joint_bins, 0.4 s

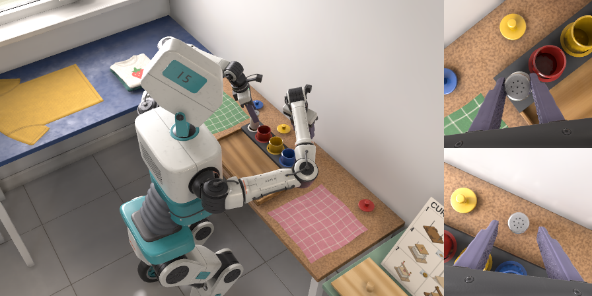R joints 87 16 -68 81 -110 95 -138, 580 -33 110, 32 12 -94, 33 -95 0, 64. L joints 114 51 -104 116 -87 72 -142, 475 168 93, 31 -16 -94, -46 -89 0, 39. Torso joints 217. Base. Camera -419 -1141 1512, 34 61 -71, 86 -51 -3

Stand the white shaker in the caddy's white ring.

113 124 124 119 115 114 122 127 120 129 124 131 118 121 131 58 128 128 128 128
